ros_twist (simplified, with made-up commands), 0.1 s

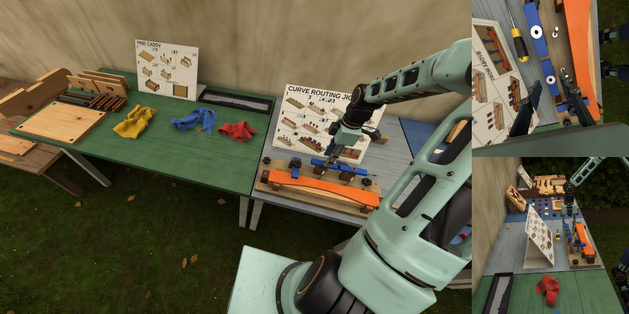R 526 -82 938, 0 0 -100, -100 1 0, 46. Base. Camera -8 155 1528, 58 16 -79, 27 -96 0

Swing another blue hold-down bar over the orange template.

twist: {linear: {x: -0.001, y: 0.002, z: -0.064}, angular: {x: 0.00, y: 0.00, z: 0.00}}
gripper: {position: 0.041}
cmd_vel: {linear: {x: 0.000, y: 0.000}, angular: {z: 0.00}}
